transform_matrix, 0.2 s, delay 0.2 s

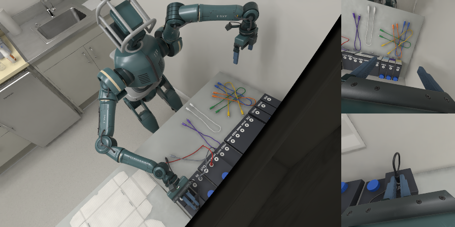R 720 -335 129, 91 1 -41, 1 -100 0, 11. L 476 323 373, 0 0 -100, 0 100 0, 110. Base. Camera 842 -365 1039, -50 27 -82, 69 70 -19
right matrix: 0.406 0.014 0.914 0.720 0.005 -1.000 0.013 -0.335 0.914 -0.001 -0.406 0.129; gripper: 0.011
left matrix: -1.000 0.001 0.004 0.476 0.001 1.000 0.000 0.323 -0.004 0.000 -1.000 0.373; gripper: 0.110
base: 0.000 0.000 0.000

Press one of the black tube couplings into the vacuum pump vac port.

right matrix: 0.403 0.013 0.915 0.722 0.009 -1.000 0.011 -0.333 0.915 0.004 -0.403 0.132; gripper: 0.000
left matrix: -1.000 0.001 0.001 0.478 0.001 1.000 0.001 0.322 -0.001 0.001 -1.000 0.372
